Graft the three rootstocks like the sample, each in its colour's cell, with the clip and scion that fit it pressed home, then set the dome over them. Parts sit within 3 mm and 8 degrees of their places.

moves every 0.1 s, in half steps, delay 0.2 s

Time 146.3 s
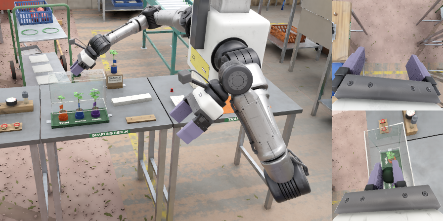C532 R402699648432570481474500596023e493645708 L512630438431571486487507599094e587666435

R500518500
hold
hold
hold
R500504500
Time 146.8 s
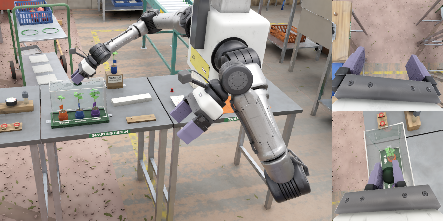C532 R402706648432571481474500596023e493647706 L512630438431571486487507599094e587666435

R500508500
R500510500
R500510500
R499508501
R499506501
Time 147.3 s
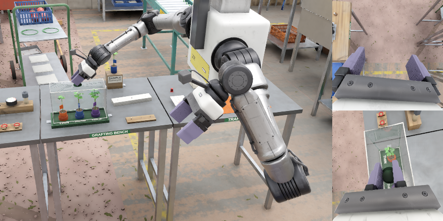C532 R402708648432571481474500596023e493648706 L512630438431571486487507599094e587666435

R500506500
R501506499
R500508500
R500508500
R500508500
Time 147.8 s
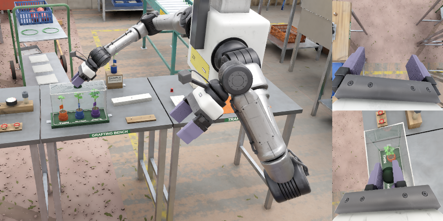C532 R402710648432571481474500596023e493649705 L512630438431571486487507599094e587666435

R500506500
hold
hold
R500500500
hold
hold
hold
R500500500500500500537
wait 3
